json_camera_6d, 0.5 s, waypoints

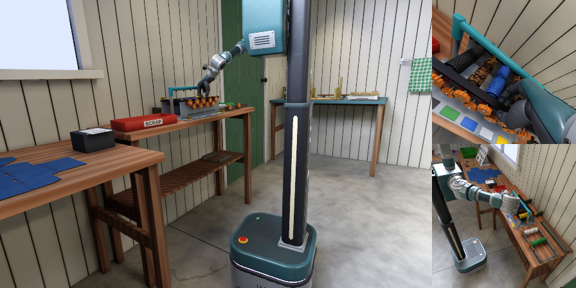R -72 -286 1458, 4 97 25, -80 -12 59, 12, tips 15 34 124, 24 60 125, 7 61 125, -10 40 60, -21 40 54. Base. Camera 1015, -4 -97 -25
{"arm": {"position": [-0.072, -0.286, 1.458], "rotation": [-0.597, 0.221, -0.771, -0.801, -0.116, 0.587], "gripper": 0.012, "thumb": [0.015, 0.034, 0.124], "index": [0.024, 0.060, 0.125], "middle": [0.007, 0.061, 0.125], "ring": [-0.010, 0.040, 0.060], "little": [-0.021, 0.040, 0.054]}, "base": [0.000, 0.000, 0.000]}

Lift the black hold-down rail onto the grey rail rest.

{"arm": {"position": [-0.072, -0.296, 1.455], "rotation": [-0.599, 0.130, -0.790, -0.801, -0.114, 0.588], "gripper": 0.000, "thumb": [0.017, 0.053, 0.117], "index": [0.021, 0.049, 0.121], "middle": [0.005, 0.050, 0.120], "ring": [-0.011, 0.042, 0.057], "little": [-0.021, 0.041, 0.051]}, "base": [0.000, 0.000, 0.000]}
